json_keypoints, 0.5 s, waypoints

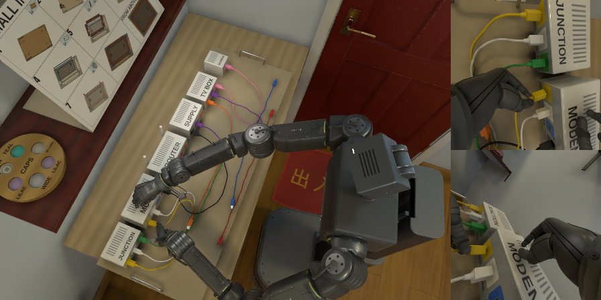R 723 103 107, 36 32 -88, 66 58 48, 0, tips 13 32 102, 13 50 105, 5 37 62, -8 34 55, -18 33 50. L 650 152 53, 57 -72 -40, -6 -53 85, 0, tips 13 -32 104, 14 -47 106, 6 -37 62, -9 -33 55, -18 -33 50. Base. Camera 383 402 1397, 6 -41 -91, -98 -22 3
{"right": {"points": [679.9, 65.0, 212.3, 716.0, 97.6, 102.1, 729.3, 109.1, 111.7], "thumb": [13.1, 32.4, 102.2], "index": [13.2, 50.1, 105.4], "middle": [5.4, 36.8, 62.2], "ring": [-8.0, 34.1, 55.2], "little": [-18.1, 32.7, 49.8]}, "left": {"points": [581.4, 237.6, 101.4, 648.9, 146.2, 61.4, 650.2, 156.8, 44.5], "thumb": [12.5, -31.5, 104.5], "index": [13.5, -46.8, 105.8], "middle": [5.5, -36.8, 61.8], "ring": [-8.5, -33.4, 55.2], "little": [-18.1, -32.9, 49.8]}, "base": [0.0, 0.0, 0.000]}

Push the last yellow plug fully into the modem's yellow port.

{"right": {"points": [678.8, 67.4, 197.6, 707.0, 92.8, 81.7, 735.4, 117.6, 101.9], "thumb": [14.3, 8.2, 106.3], "index": [13.2, 51.0, 105.0], "middle": [5.4, 36.7, 62.2], "ring": [-8.0, 34.2, 55.3], "little": [-18.0, 32.7, 49.9]}, "left": {"points": [590.7, 237.9, 103.7, 658.0, 146.3, 63.8, 659.2, 157.0, 46.5], "thumb": [14.4, -50.0, 97.1], "index": [17.2, -25.3, 97.1], "middle": [5.5, -36.8, 56.0], "ring": [-8.4, -33.4, 50.9], "little": [-17.5, -32.9, 45.9]}}
